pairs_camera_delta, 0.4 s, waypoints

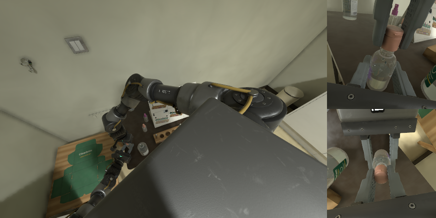R -256 238 774, 0 58 81, -99 -11 8, 22. L -256 269 823, 29 -63 72, 95 25 -17, 37. Base. Head -44 54. Camera 864, 0 -58 -81

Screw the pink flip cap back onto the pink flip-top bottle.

R: position x=+2 y=-2 z=+1 rotation rx=+0.0 ry=+0.3 rz=-0.2 grip=-9 | L: position x=+0 y=+0 z=+0 grip=-9 | base forward=+0 left=+0 turn_left=+0.0 | head pan=+0.1 tilt=+0.0
